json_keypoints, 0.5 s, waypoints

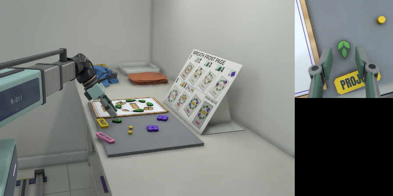R 471 582 59, 55 -13 -82, -23 -97 0, 36. Base. Camera 253 -558 476, 29 91 -30, 95 -30 2
{"arm": {"points": [405.2, 598.3, 158.0, 477.9, 609.5, 59.2, 464.8, 555.2, 59.2]}, "base": [0.0, 0.0, 0.000]}

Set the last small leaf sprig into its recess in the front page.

{"arm": {"points": [423.6, 593.0, 134.4, 496.1, 605.0, 35.5, 483.4, 550.5, 35.4]}}
